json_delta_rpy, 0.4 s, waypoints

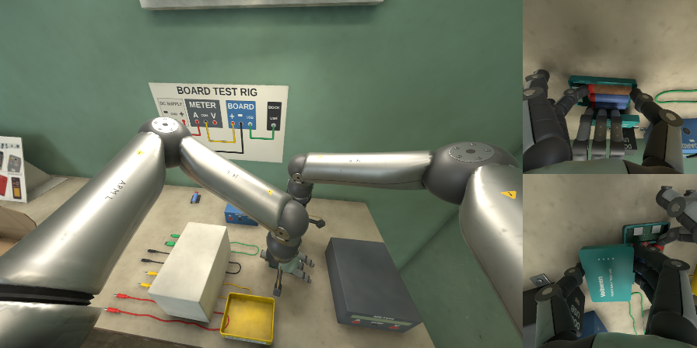R 513 -17 30, -16 3 -99, -98 12 16, 64, tips 0 -44 145, 23 38 146, 0 38 146, -23 38 146. L 430 3 25, 28 -2 -96, 13 99 1, 60, tips 0 39 144, 23 -89 139, 0 -38 146, -23 -91 138. Base. Camera 137 16 595, 79 15 -59, 18 -98 0

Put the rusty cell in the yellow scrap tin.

{"right": {"position": {"x": -0.2, "y": -1.0, "z": -10.0}, "rotation": {"roll": -0.2, "pitch": -1.4, "yaw": 0.1}, "grip": 0.38, "thumb": {"thumb_x": 0.0, "thumb_y": 27.1, "thumb_z": -4.8}, "index": {"index_x": 0.0, "index_y": -14.9, "index_z": -1.2}, "middle": {"middle_x": 0.0, "middle_y": -14.9, "middle_z": -1.4}, "ring": {"ring_x": 0.0, "ring_y": -13.9, "ring_z": -1.7}}, "left": {"position": {"x": 1.4, "y": 1.4, "z": -2.7}, "rotation": {"roll": -7.6, "pitch": 1.1, "yaw": -0.1}, "grip": 0.35, "thumb": {"thumb_x": 0.0, "thumb_y": -17.0, "thumb_z": -3.0}, "index": {"index_x": 0.0, "index_y": 4.8, "index_z": 3.0}, "middle": {"middle_x": 0.0, "middle_y": 26.5, "middle_z": -5.5}, "ring": {"ring_x": 0.0, "ring_y": 6.0, "ring_z": 3.7}}, "base": {"forward": 0.1, "left": -0.3, "turn_left": 0.0}}
